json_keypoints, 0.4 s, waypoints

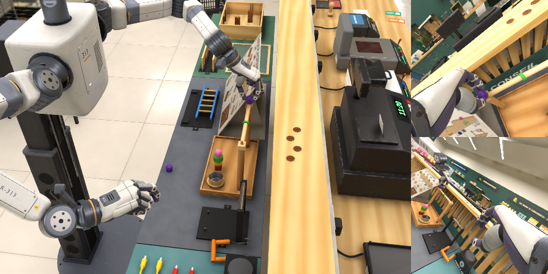R 398 -420 1112, 49 42 -77, 59 49 64, 30, tips 15 24 124, 24 69 125, 7 69 125, -10 41 66, -21 39 60. L 609 165 1048, 4 -6 -100, -100 0 -4, 15, tips 14 -32 123, 24 -62 125, 5 -62 125, -10 -43 56, -22 -42 51. Camera 659 -1074 1887, -13 76 -64, 99 15 -2
{"right": {"points": [339.0, -470.4, 1204.1, 383.0, -432.9, 1096.0, 412.6, -408.1, 1128.4], "thumb": [14.5, 23.9, 124.3], "index": [24.1, 69.2, 125.2], "middle": [6.6, 69.5, 124.9], "ring": [-9.9, 40.5, 65.8], "little": [-21.0, 38.9, 59.6]}, "left": {"points": [604.5, 171.8, 1167.4, 591.7, 165.1, 1047.0, 626.7, 165.0, 1048.4], "thumb": [14.1, -32.0, 123.4], "index": [24.1, -62.0, 125.0], "middle": [5.3, -62.2, 124.8], "ring": [-10.0, -43.4, 55.8], "little": [-21.7, -41.6, 51.1]}}

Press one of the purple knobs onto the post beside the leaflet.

{"right": {"points": [339.1, -470.5, 1204.1, 383.0, -432.9, 1095.9, 412.7, -408.0, 1128.4], "thumb": [14.7, 24.0, 124.3], "index": [24.1, 69.1, 125.1], "middle": [6.4, 69.0, 124.6], "little": [-20.7, 38.9, 59.8]}, "left": {"points": [604.7, 171.6, 1154.7, 599.0, 164.8, 1034.6, 619.6, 164.8, 1035.4], "thumb": [16.3, -52.3, 116.3], "index": [22.1, -52.0, 122.0], "middle": [5.3, -52.3, 120.7], "ring": [-10.1, -43.7, 55.5], "little": [-21.2, -41.3, 51.6]}}
